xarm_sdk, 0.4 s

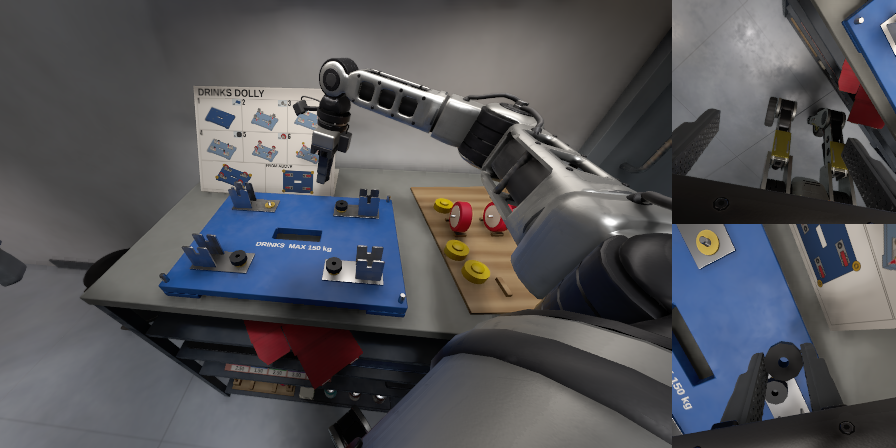R 540 -300 978, 12 14 -98, 64 -77 -3, 31. L 359 179 1108, 0 0 -100, 0 -100 0, 110. Base. Head -34 42. Camera 109 -47 1260, 62 -42 -67, -56 -83 0
right.set_servo_cartesian([539.7, -300.5, 977.8, -178.1, -10.1, 39.2])
right.set_gripper_position(237)
left.set_servo_cartesian([358.6, 179.2, 1108.3, -180.0, 0.0, 0.0])
left.set_gripper_position(850)
base.move(0.0, 0.0, 0.0)
head.move(-34.0, 41.9)

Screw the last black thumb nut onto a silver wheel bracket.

right.set_servo_cartesian([582.1, -208.4, 964.5, -178.8, -13.4, 56.7])
right.set_gripper_position(0)
left.set_servo_cartesian([358.7, 179.1, 1108.3, -180.0, 0.0, 0.0])
